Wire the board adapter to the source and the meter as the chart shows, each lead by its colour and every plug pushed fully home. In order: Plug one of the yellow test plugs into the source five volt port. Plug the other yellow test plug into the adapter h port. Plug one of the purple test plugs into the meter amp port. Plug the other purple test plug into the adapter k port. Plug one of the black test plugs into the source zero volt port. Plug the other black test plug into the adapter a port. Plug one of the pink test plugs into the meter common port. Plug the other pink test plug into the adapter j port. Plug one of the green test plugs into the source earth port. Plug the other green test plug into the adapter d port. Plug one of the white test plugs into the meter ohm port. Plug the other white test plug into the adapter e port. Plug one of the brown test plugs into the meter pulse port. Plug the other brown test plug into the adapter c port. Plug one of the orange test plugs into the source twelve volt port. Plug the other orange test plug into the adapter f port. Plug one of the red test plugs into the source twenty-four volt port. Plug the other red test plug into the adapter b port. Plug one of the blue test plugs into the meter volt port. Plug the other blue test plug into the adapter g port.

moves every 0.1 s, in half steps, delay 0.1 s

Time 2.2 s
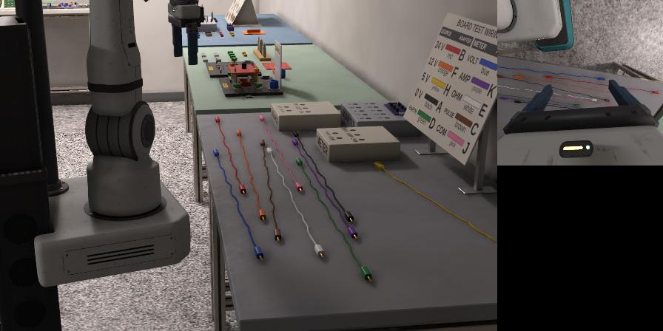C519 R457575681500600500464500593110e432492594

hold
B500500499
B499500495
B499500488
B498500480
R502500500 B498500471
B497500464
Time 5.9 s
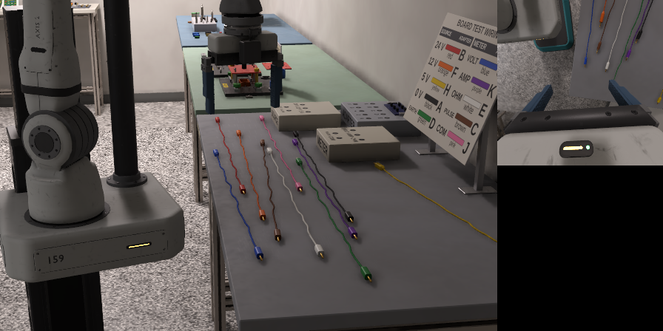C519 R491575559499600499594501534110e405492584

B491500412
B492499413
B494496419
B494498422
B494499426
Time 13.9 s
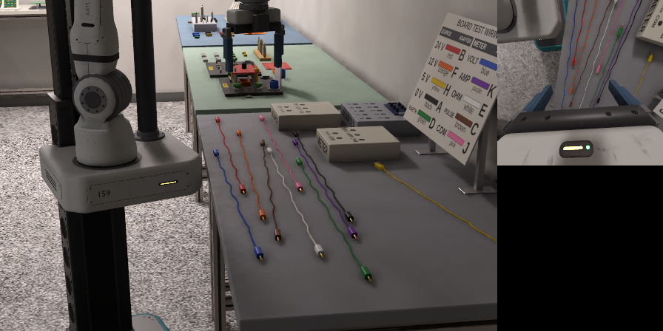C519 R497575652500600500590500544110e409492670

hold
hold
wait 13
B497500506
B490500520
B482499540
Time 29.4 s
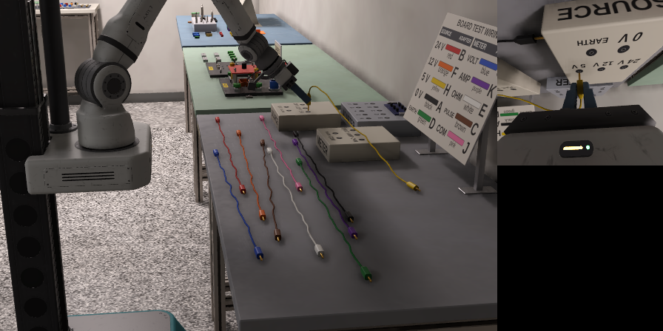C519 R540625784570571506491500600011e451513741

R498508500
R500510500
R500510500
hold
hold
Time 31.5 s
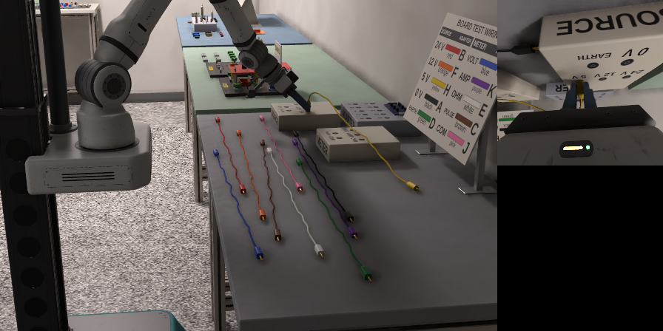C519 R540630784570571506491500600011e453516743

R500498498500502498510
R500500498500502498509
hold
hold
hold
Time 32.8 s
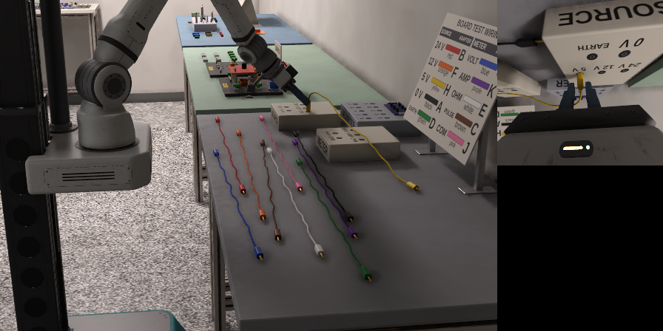C519 R539624783571571505491502600020e450512741

R497422472466486495500
R505426458464486495500
R512438444462488497500
R520452433462488499500
R526468425462488501500
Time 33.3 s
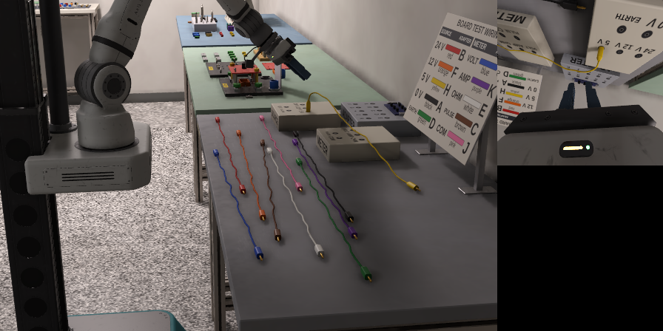C519 R539604775574567493480532593020e440505734

R528480419462488503500
R530490419462490503500
R532496419462490505500
R532504421464490507500
R532508421464490509500
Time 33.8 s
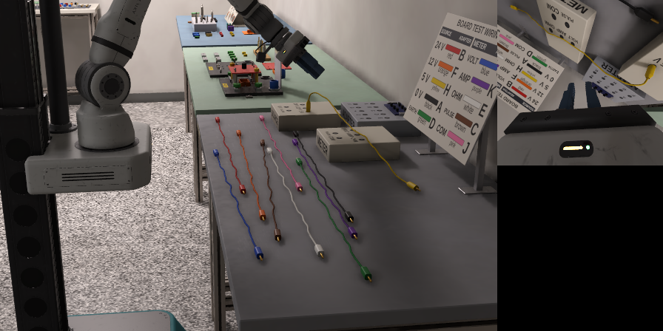C519 R546599754574564478469560574020e442503728

R532512421462490511500
R532514421464490513500
R532516423466492515500
R532516425466492515500
R532518425466490517500
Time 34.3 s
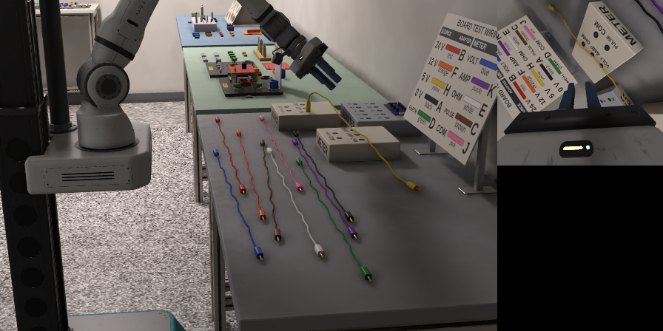C519 R555602733569562464456576547020e450506724

R530520425467490519500
R530518423467492521500
R530518425469492521500
R530520425471492523500
R530520425473492525500
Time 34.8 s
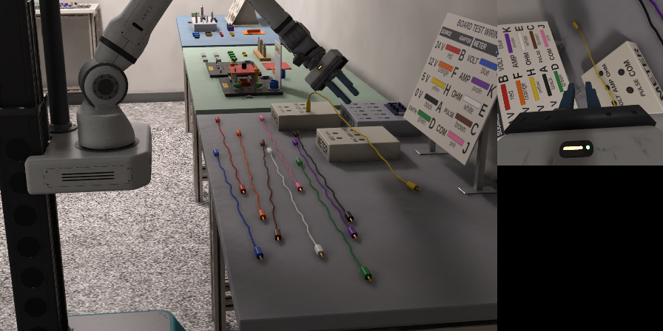C519 R564608713562561451439577519020e460512721

R530520427473490525500
R530520427473490527500
R530520427475490527500
R530522427477490529500
R528524429477490531500
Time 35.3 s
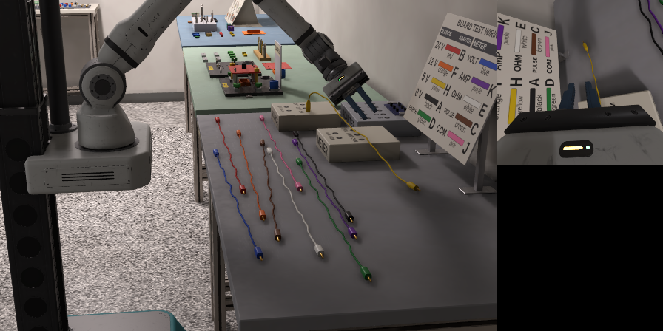C519 R572613693552561440421562495020e470519715

R528526429479492531500
R528528429481490531500
R528528429483490532500
R526530431483490534500
R526536435485490534500
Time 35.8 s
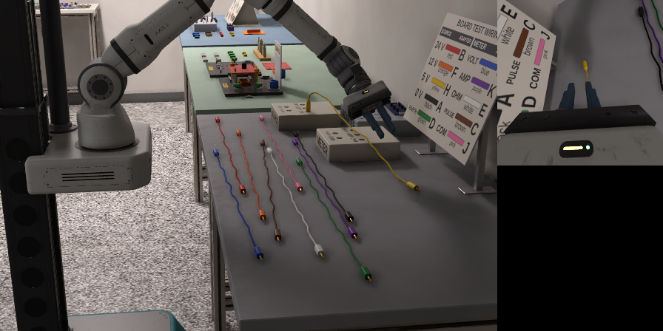C519 R580620674539563432408534479020e481530708

R524542439487488534500
R520546445489488532500
R513546460491492522500
R507544476494496514500
R504526490
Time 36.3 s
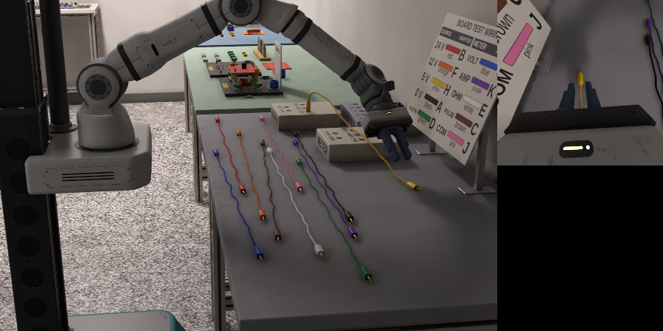C519 R586632659526564428405503468020e491545702

hold
hold
hold
R506506484
R513512466
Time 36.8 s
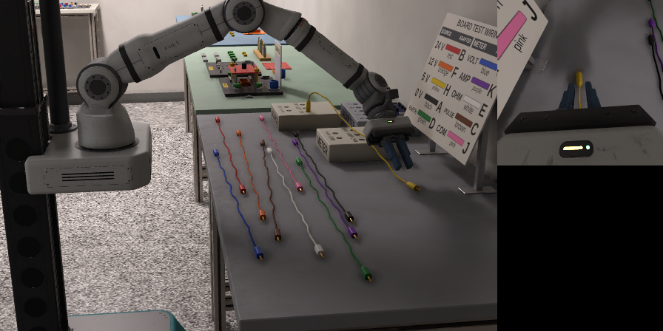C519 R587635657525564428406500467020e493548701

R515524458
R515530464
R509532478
R504526490
R502514498
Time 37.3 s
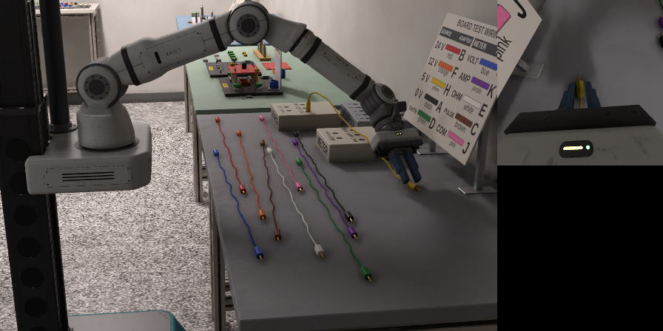C519 R590642649525564428405500467020e496556696

hold
hold
hold
R498500500500500500480
hold
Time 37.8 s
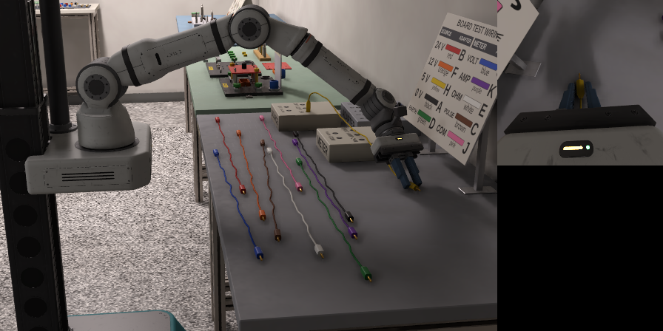C519 R590644649525564428406500467020e496557696

hold
hold
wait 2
R500470502506502500500
R500440506512506498500
R497412520522512495500
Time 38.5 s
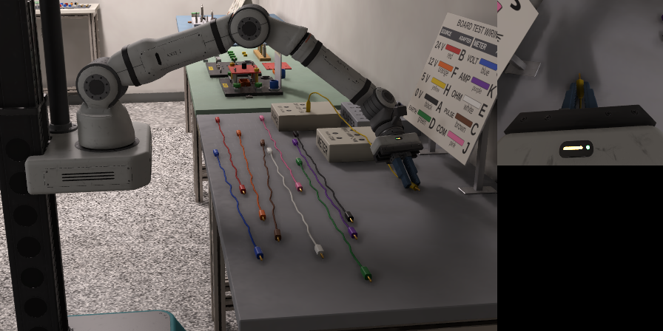C519 R590642649525565429405501468013e496556696

R495408536530514493500
R496408556534516493500
R494418572536518493500
R492430586536518495500
R493440594534516493500
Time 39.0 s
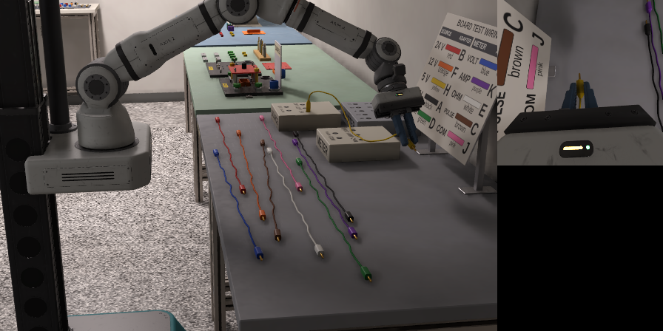C519 R589619660521581445402513482013e489542698

R491450602534516493500
R491458608536516493500
R493466610536518495500
R493470612534518495500
R491476614534516493500
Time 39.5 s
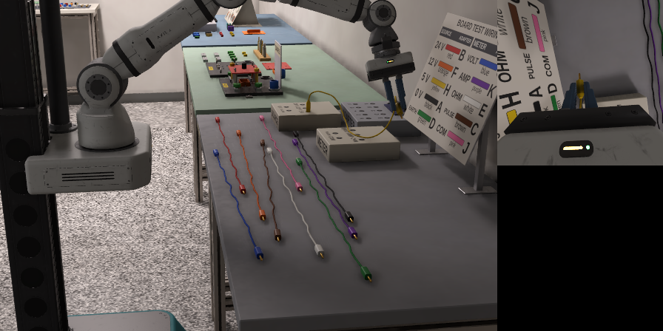C519 R587606688519593470402521503013e484534704

R491480616536516493500
R491482616536518493500
R493482616536518493500
R493484616536516493500
R493484616534516493500
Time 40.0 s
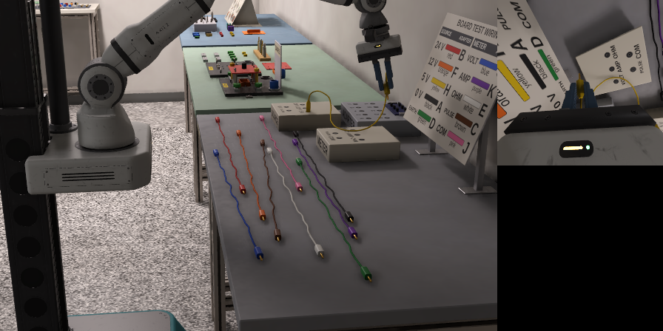C519 R584600719523597497406523525013e480529711

R493488616534516493500
R493490616536516493500
R493492616536518493500
R493498616536518493500
R495510616534516493500
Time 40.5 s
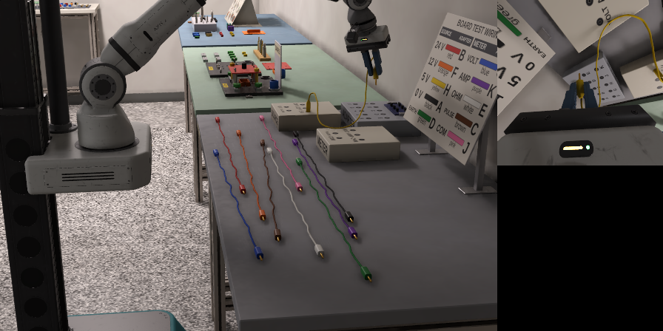C519 R582597750530593523413517546013e475525718

R495518612534516493500
R495536604536516493500
R497554592534516493500
R498578564524512493500
R499592540514508496500
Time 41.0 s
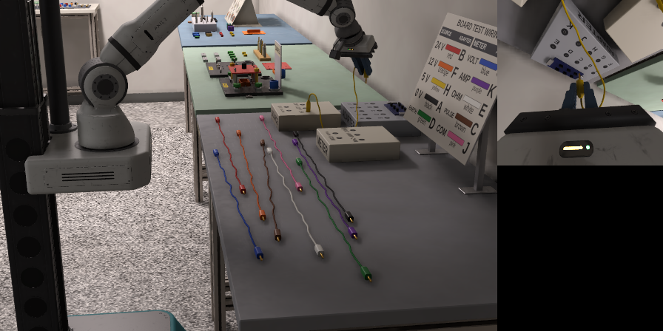C519 R581604779540580545422505562013e474525726

R499582522508504498500
R498562512
R498534506
hold
hold
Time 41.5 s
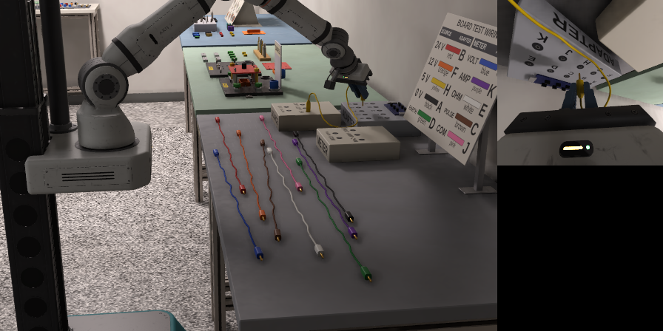C519 R581622785544576549424501565013e478532729

hold
R496506500
R494512500
R496514502
R498512502
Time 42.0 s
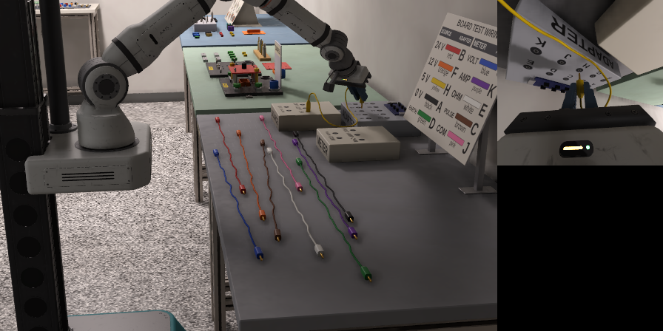C519 R580624785543576549424502565013e479532730

R500510500
R500510498
R500510498
R498510500
R498508498
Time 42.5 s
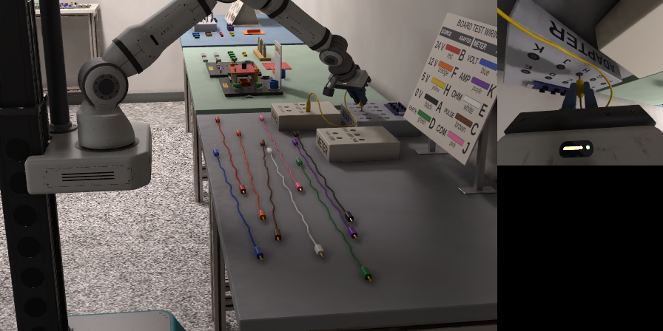C519 R580627786544575549424501565013e479533730

hold
hold
R498512498
R498520498
R498528498
R498526498
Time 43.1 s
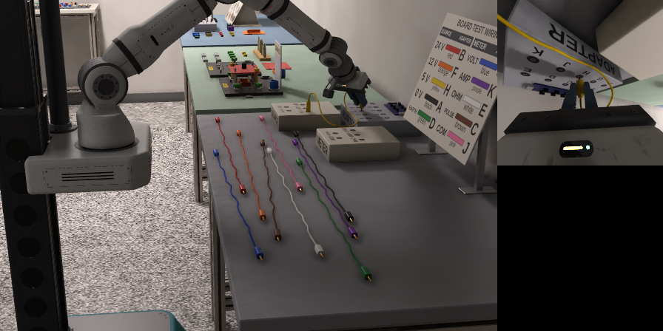C519 R580628786544575549424502565013e480534730

R498530498
R498534500
R498534500
hold
hold
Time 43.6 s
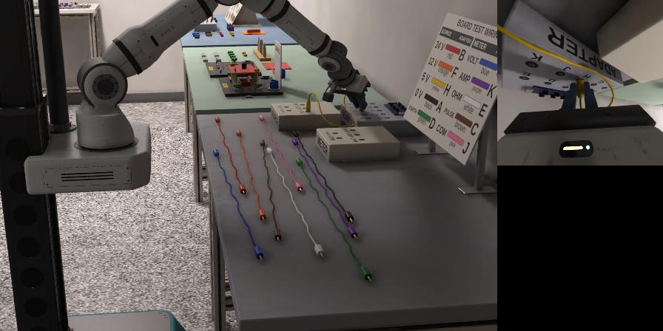C519 R580630786545574550424502565014e481536730

R496514498
R496504498
R496500498
R496496498
hold
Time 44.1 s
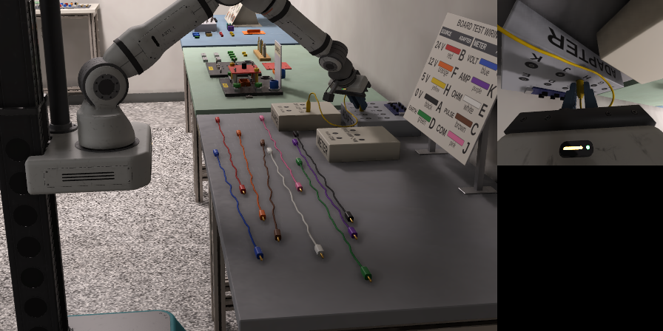C519 R580630786544575549424502565013e481535730

hold
R496498498498500500510
R496500498498500500507
hold
hold
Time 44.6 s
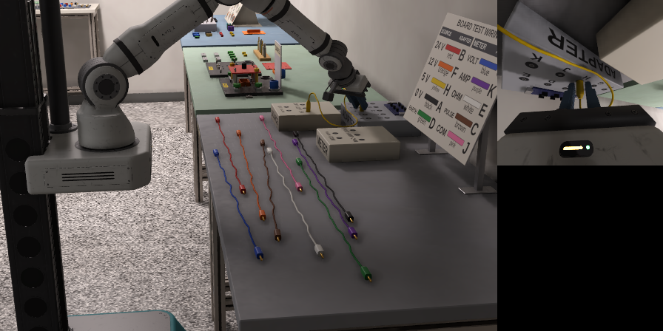C519 R580630785544576548424502565023e480535730

hold
hold
hold
hold
R496470496
R494440492498498502500
